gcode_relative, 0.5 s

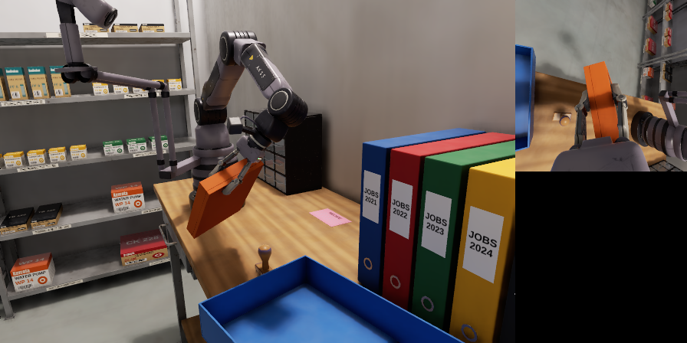R 263 -442 247, -67 -19 -72, -74 23 63, 33. Camera 587 -1050 455, -36 89 -27, 93 36 -5

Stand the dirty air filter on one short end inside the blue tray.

G91 G1 X72.7 Y-44.0 Z53.5 A-8.2 B-13.3 C14.4 S0.0
